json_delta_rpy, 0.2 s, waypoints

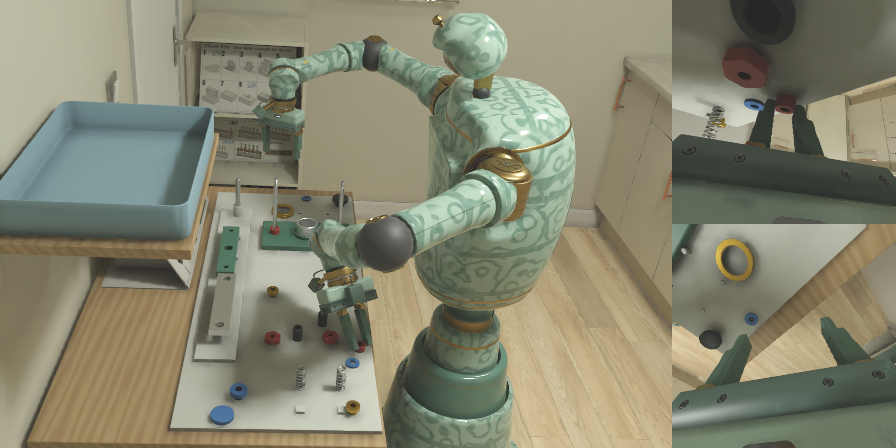R 480 -345 142, -1 0 -100, 86 -51 -1, 84. L 308 313 30, -30 54 -79, -87 -49 0, 22. Base. Camera 474 1469 964, -7 -86 -50, -100 5 7

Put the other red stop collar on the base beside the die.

{"right": {"position": {"x": 0.2, "y": 0.1, "z": 0.0}, "rotation": {"roll": -0.2, "pitch": 0.0, "yaw": 0.0}}, "left": {"position": {"x": -0.3, "y": 0.1, "z": 2.7}, "rotation": {"roll": -0.1, "pitch": 0.0, "yaw": 0.0}, "grip": 0.12}, "base": {"forward": -0.1, "left": 0.0, "turn_left": 0.0}}
